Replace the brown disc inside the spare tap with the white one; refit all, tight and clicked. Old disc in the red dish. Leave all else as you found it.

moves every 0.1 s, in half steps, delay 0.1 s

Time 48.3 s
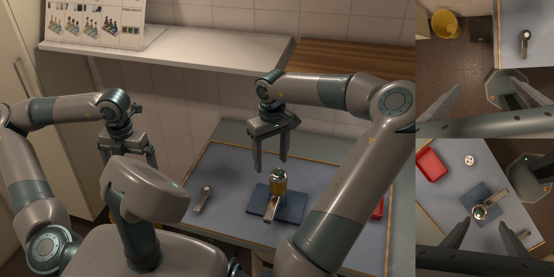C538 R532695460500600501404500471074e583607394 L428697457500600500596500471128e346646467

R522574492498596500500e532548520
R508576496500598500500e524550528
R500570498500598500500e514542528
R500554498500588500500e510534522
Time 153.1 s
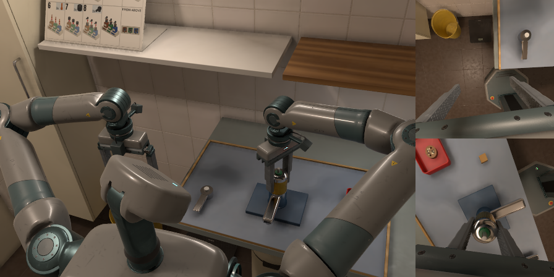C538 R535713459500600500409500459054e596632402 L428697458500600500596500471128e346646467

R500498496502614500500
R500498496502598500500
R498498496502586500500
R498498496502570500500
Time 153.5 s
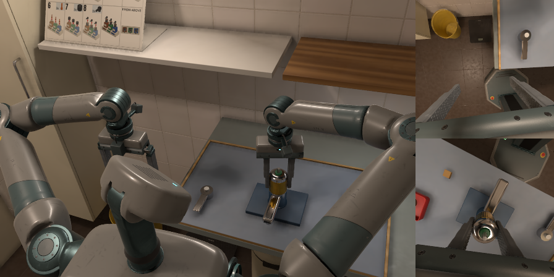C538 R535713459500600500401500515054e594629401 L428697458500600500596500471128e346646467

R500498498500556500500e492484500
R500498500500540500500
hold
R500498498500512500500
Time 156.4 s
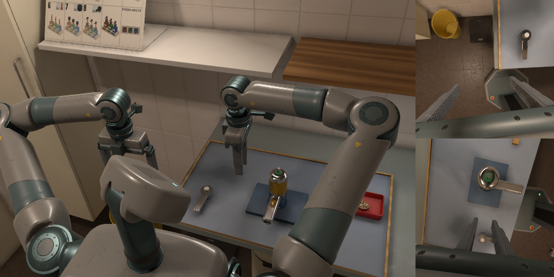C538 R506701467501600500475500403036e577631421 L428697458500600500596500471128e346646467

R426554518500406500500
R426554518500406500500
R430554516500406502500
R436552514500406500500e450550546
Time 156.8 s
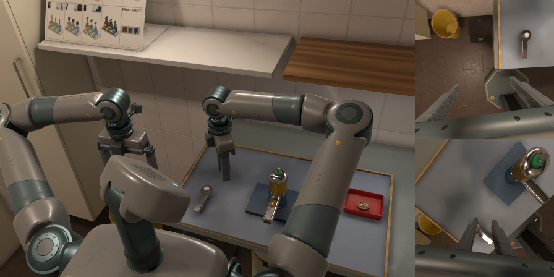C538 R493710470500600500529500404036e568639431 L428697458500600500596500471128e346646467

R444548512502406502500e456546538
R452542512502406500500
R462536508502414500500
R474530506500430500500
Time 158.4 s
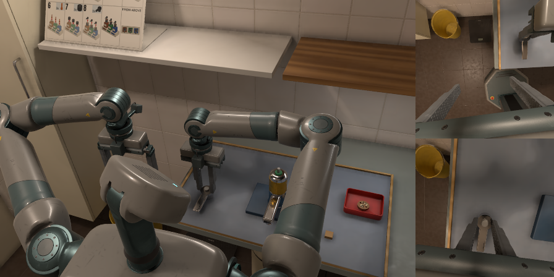C538 R479728474500600500593500462036e558655441 L428697458500600500596500471128e346646467

hold
R502498498502500500464
hold
hold
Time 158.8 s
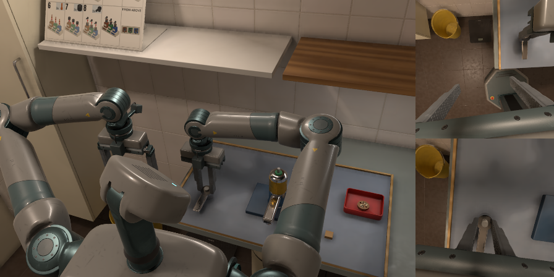C538 R479729474500600500593500462016e558655441 L428697458500600500596500471128e346646467

hold
R502496498
R504480496
R510458494
R528430490
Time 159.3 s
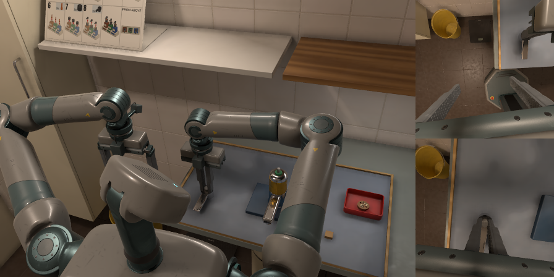C538 R480728474500600501593500462015e558655441 L428697458500600500596500471128e346646467

R550408484
R574398478e554442456
R590394474
R600400470498500498500
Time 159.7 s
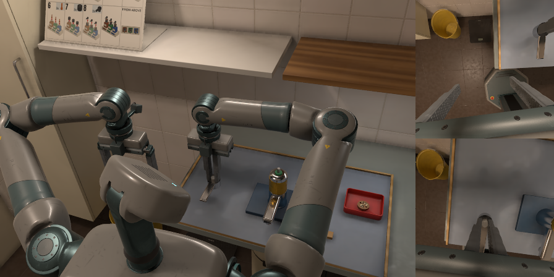C538 R488713472500600501593501462015e564647436 L428697458500600500596500471128e346646467

R606404468
R612412468
R616416468
R620424466e578478422
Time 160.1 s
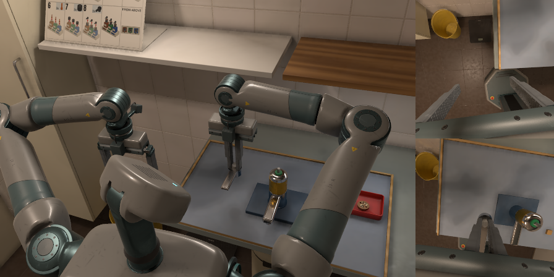C538 R506697467500600500593500462015e577640425 L428697458500600500596500471128e346646467

R620430464e574482420
R616444464e570492424
R606462468e562502432
R582488476
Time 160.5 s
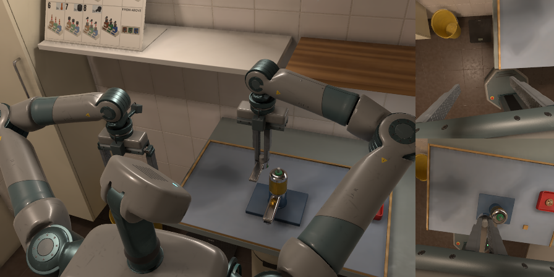C538 R528686461500600500593500462015e593637409 L428697458500600500596500471128e346646467

R556508484
R530512490
hold
hold
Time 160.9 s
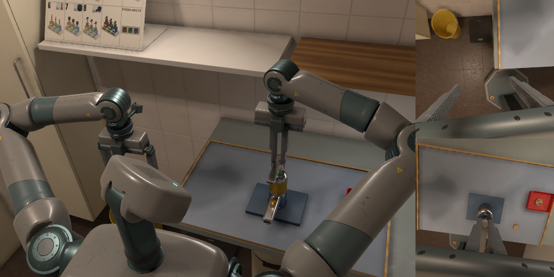C538 R535687459500600500593500462015e597639405 L428697458500600500596500471128e346646467

hold
R500506498500504500500
R500512500500506500500
R500520500
R500524500
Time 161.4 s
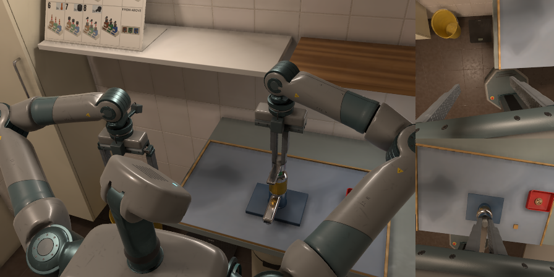C538 R535689459500600500592500460015e597640405 L428697458500600500596500471128e346646467

R500528498
R500528498
R498530496
R498530498
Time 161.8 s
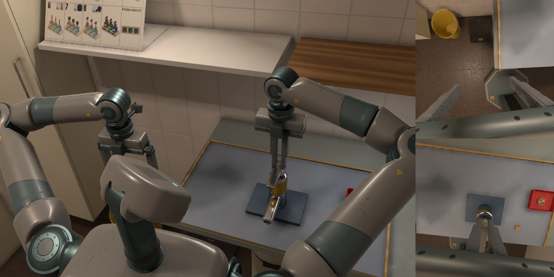C538 R535693459501600500592499460015e598642405 L428697458500600500596500471128e346646467

R500536498500500502500
R500538498
R500540498
R500538498
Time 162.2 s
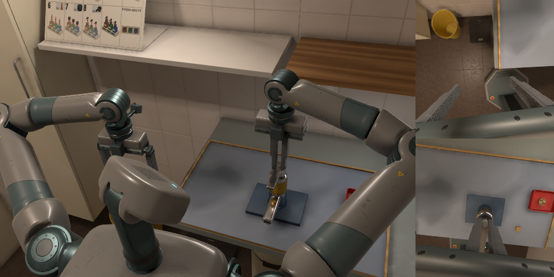C538 R535693459500600502591500460015e599643405 L428697457500600500596500471128e346646467

R500528498
R500516498
R500504498
R498496498e496492500
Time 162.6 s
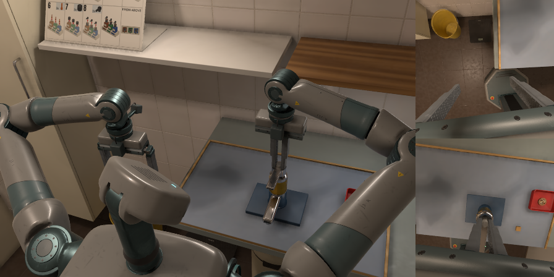C538 R535693459500600501592500460015e598643405 L428697458500600500596500471128e346646467

R498494496
hold
hold
hold
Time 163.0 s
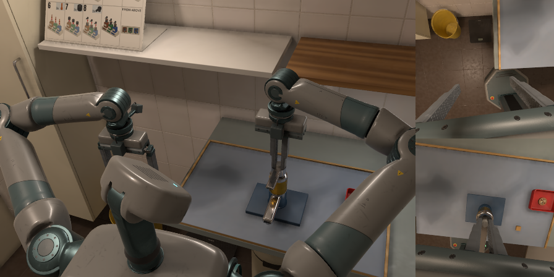C538 R535693459500600500592500460015e598642404 L428697458500600500596500471128e346646467

hold
R500496498500500500521
hold
hold
hold
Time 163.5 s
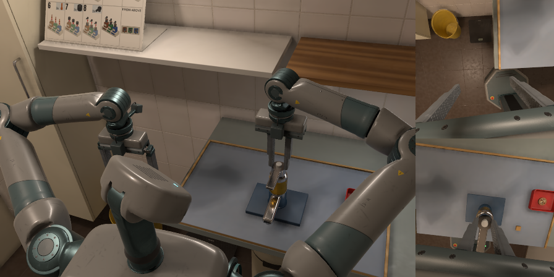C538 R535693459500600500592500460036e598641404 L428697458500600500596500471128e346646467

R500488498500500500540
R500470498500500500540
R496444490500500500540
R492424478500500500540
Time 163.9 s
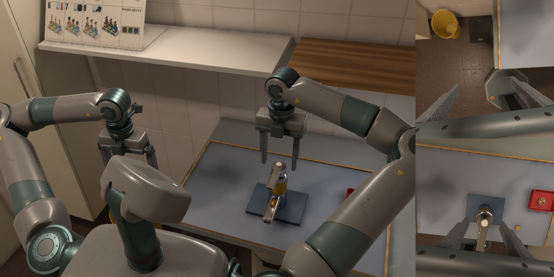C538 R535691459500600500592500460076e598641404 L428697458500600500596500471128e346646467

R486418464500500500540
R482424454500500500516e488440474
R482440450e490438468
R484458456e492450472
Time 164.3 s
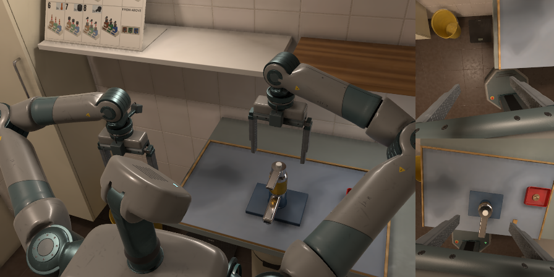C538 R533679455500600500592500460128e596634402 L428697458500600500596500471128e346646467

R488476468
R494488482
hold
hold
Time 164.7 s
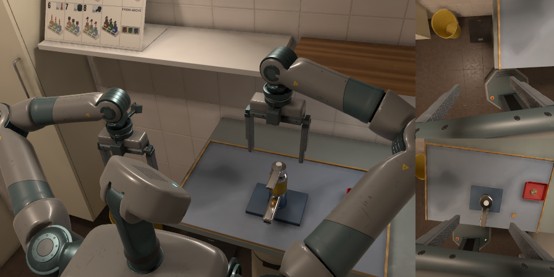C538 R531673449500600500592500460128e595627398 L428697458500600500596500471128e346646467

hold
hold
hold
hold
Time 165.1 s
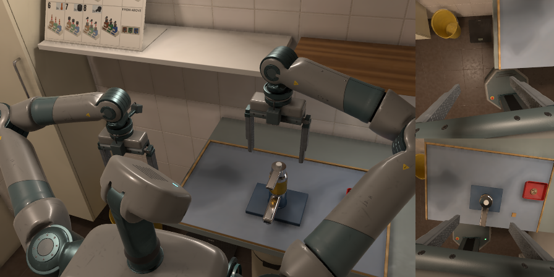C538 R531673449500600500592500460128e596627398 L428697458500600500596500471128e346646467

hold
hold
hold
hold
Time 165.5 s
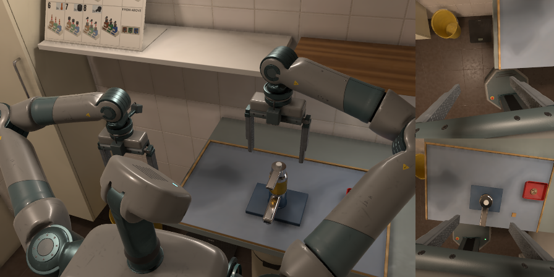C538 R531673449500600500592500460128e596627398 L428697458500600500596500471128e346646467

done
